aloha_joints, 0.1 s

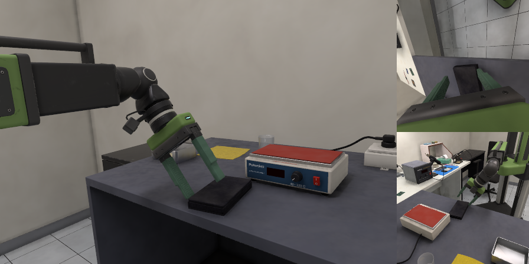R joints -53 136 -33 -89 -1, 556 445 51, 45 -32 -83, -68 49 -55, 80. Torso joints 565. Camera 511 -106 264, 8 98 -18, 99 -9 -6
[-0.932, 0.136, -0.583, -1.556, -0.013, 0.73, 0.565]

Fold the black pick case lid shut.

[-0.955, 0.133, -0.593, -1.568, 0.006, 0.73, 0.565]
